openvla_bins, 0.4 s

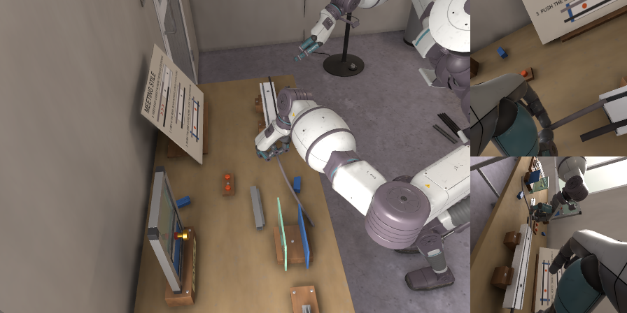R 247 -394 1502, -62 47 63, -32 59 -74, 47, tips 22 11 154, 22 104 155, 9 55 93. L 143 -2 1347, 35 56 75, 90 -41 -12, 0, tips 25 -46 133, 27 -68 135, 9 -56 79. Base. Camera 1024, -10 -69 -71

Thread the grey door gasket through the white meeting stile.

128 128 128 128 128 128 103 128 128 128 128 128 128 128 128 128 128 125 131 128 128 128 0 128 128 128 128 128 128 128 128 128 128 128 128
